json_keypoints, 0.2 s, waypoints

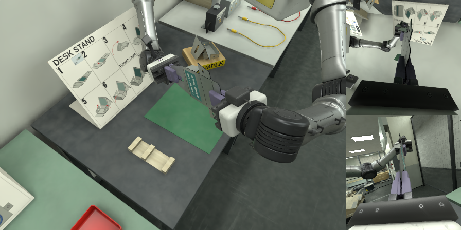R 562 180 288, 5 91 40, 100 -2 -7, 1. L 572 359 367, -5 -91 -40, 100 -2 -8, 1. Camera 842 590 779, -32 -49 -81, -83 55 0
{"right": {"points": [555.8, 70.4, 239.3, 551.4, 180.2, 288.7, 572.3, 179.7, 287.1]}, "left": {"points": [577.9, 468.2, 415.7, 582.1, 358.4, 366.3, 561.3, 358.9, 367.9]}}

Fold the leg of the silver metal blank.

{"right": {"points": [551.3, 65.7, 241.6, 552.3, 176.3, 289.1, 572.1, 175.2, 287.2]}, "left": {"points": [577.5, 465.4, 412.8, 582.9, 355.3, 364.2, 563.0, 355.4, 365.8]}}
